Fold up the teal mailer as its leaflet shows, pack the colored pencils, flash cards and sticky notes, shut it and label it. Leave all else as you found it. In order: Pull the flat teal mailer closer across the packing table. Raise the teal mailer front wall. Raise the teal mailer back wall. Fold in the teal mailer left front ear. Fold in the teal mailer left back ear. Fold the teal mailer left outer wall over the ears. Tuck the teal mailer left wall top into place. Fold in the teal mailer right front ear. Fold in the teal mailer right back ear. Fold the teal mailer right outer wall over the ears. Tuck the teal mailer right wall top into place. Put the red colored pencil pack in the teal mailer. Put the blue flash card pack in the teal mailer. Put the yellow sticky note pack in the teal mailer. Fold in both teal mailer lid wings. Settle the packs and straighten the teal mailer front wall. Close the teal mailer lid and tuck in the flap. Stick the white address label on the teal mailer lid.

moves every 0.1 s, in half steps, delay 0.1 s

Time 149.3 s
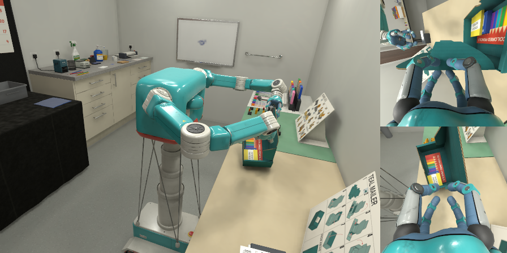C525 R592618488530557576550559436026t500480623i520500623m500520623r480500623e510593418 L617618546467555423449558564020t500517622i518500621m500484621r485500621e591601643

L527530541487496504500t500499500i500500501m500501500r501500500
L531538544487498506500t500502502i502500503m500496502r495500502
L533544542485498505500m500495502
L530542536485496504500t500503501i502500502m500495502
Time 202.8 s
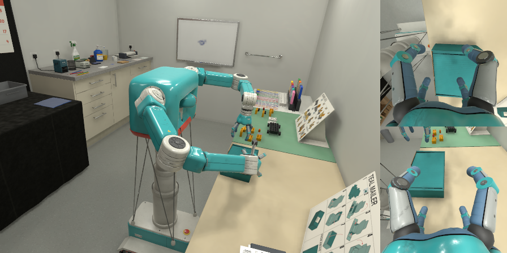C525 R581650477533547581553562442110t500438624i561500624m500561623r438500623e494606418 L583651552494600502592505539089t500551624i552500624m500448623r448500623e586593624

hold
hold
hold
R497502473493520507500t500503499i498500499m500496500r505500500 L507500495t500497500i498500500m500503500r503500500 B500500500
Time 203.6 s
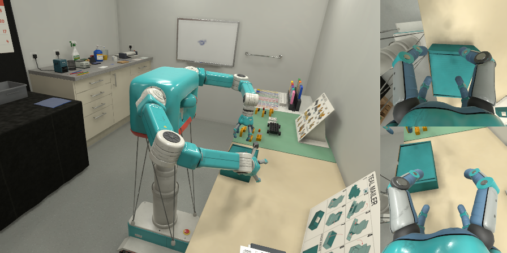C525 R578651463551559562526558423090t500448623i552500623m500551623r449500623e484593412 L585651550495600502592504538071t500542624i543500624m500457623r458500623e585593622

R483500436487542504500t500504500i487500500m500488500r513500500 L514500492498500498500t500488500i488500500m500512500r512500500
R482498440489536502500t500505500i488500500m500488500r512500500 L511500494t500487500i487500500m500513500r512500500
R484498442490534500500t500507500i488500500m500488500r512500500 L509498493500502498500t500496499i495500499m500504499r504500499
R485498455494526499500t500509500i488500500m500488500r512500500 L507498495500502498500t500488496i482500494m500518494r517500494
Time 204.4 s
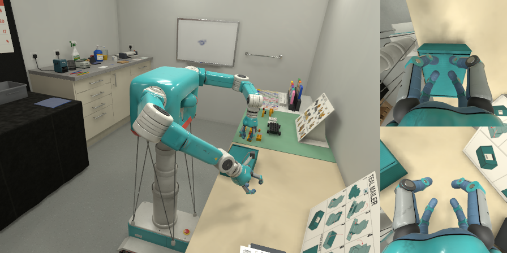C525 R572652441571566525486548413045t500467623i525500623m500525623r475500623e474579411 L590651547497600501593502538025t500520621i519500621m500481621r481500620e585594619

R489496468496518497500t500501500i497500499m500496499r503500499 L505498497498500498500t500505502i507500503m500493503
R489496468497518495500t500508496i483500493m500482493r517500493 L505498497
R487498467495516495500t500504500i499500500m500499500r502500500 L505498497i501500500
R484498463495516493500t500512496i487500494m500488494r512500495 L505498497
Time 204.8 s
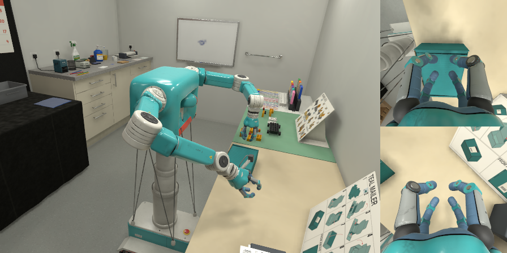C525 R570652433576564513476546414027t500476621i517500620m500516621r483500620e467584410 L591652547498600501593502538036t500525623i524500623m500475623r475500623e585594618

R483498458495518491500t500497502i507500503m500507503r493500503 L505498497500502498500
R479498456495518491500t500500501i499500500m500500501r500500501 L505498495
R479498456495518491500t500497503i508500504m500508504r492500504 L505498495
R481498456496518489500t500500501 L507498497
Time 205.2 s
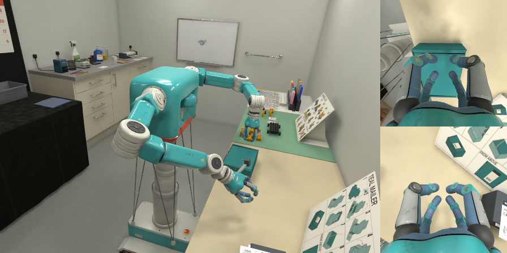C525 R566652424580560501468544416026t500478622i517500621m500517622r483500621e457594410 L593652545499600501593501537036t500525623i525500623m500475623r475500623e585594617

R475498447496520485500 L509498497498500498500
R464498427498522479500 L509498495
R456498415497520473500r499500500e424580531 L507498493
R451500408497516471500m500501500e424578538 L505498495
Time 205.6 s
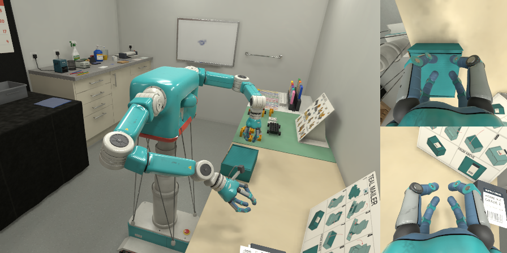C525 R560652410586549487462547420029t500478623i521500623m500521623r479500623e442608414 L595652545499600500593500537036t500525623i525500623m500475623r475500623e585594616

R443502405501510472500e435554535
R444502413505500472500 L500496500
R448506424509494473500
R453528433514490478500e524448478
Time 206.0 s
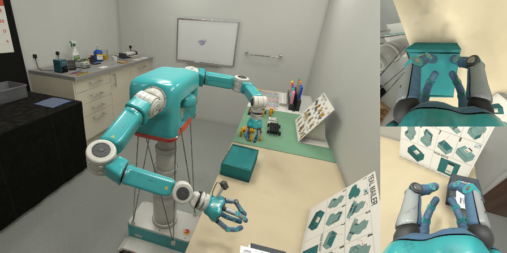C525 R549653391594531485469556423030t500478623i521500623m500522623r478500623e433609418 L595652544500600500593500537036t500525623i525500623m500475623r475500623e585594616

R457548442515486484500
R465540457512486490500
R474530475511488494500e539504488
R481524480511488496500e542498489
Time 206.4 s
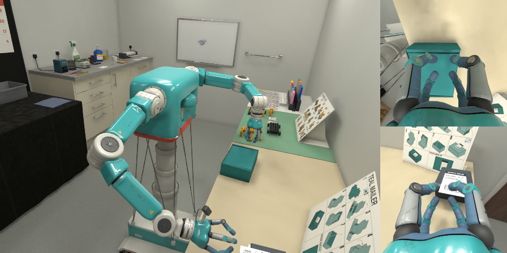C525 R540662380598522497483566427030t500478623i521500623m500522623r478500623e441606414 L595652544499600500593500537036t500525623i525500623m500475623r475500623e585594616

R486514485e534496490
R493506495502498500500e517492495
Re504498499
hold
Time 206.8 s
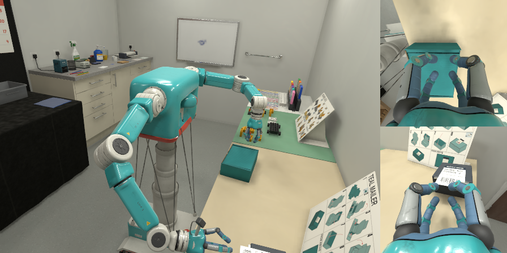C525 R538665377598521502487569429030t500478623i521500623m500522623r478500623e446604413 L595652544499600500593500537036t500525623i525500623m500475623r475500623e585594616

hold
R500498500
hold
R502498498
R515504495e521506498
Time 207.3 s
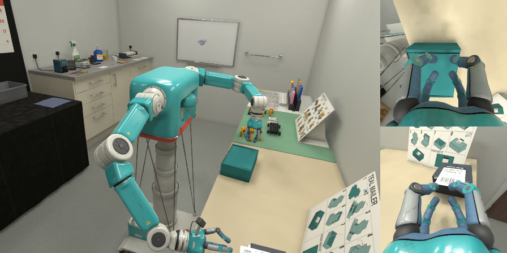C525 R538664377598521501486569429030t500478623i521500623m500522623r478500623e446605413 L595652544499600500593500537036t500525623i525500623m500475623r475500623e585594616

R528510491e537510496
R534510490e548510494
R534508490e543510497
R530504493e537506498
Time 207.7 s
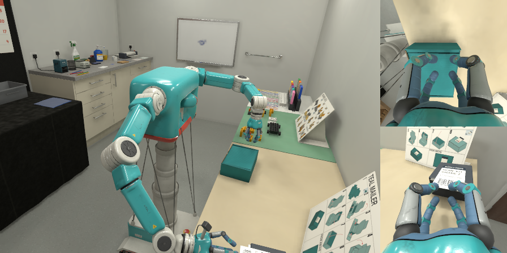C525 R544667375598521501486569429030t500478623i521500623m500522623r478500623e455607412 L595652544499600500593500537036t500525623i525500623m500475623r475500623e585594616

R523502496e533502498
R519498495e524498500
R513498496e520498499
Re510500500
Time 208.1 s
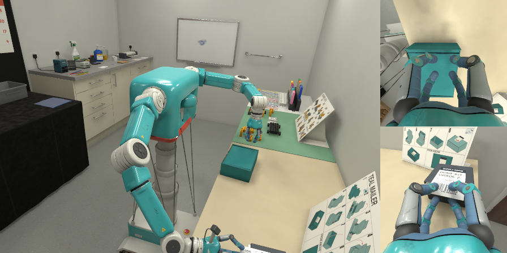C525 R549668374598521501486569429030t500478623i521500623m500522623r478500623e461607412 L595652544499600500593500537036t500525623i525500623m500475623r475500623e585594616

R500496500
hold
hold
Rt500505500i495500500m500495500r505500500
hold
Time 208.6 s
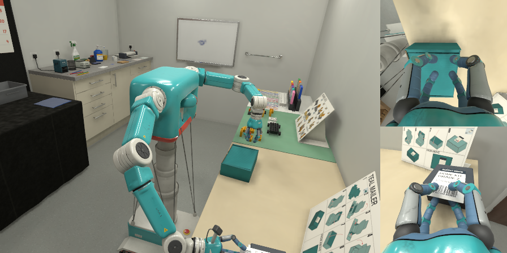C525 R549668374598521501486569429030t500478623i521500623m500522623r478500623e461607412 L595652544499600500593500537036t500525623i525500623m500475623r475500623e585594616

Rt500505500i495500500m500495500r505500500
Rt500505500i494500500m500494500r506500500
Rt500505500i495500500m500494500r506500500
Rt500505500i494500500m500494500r506500500
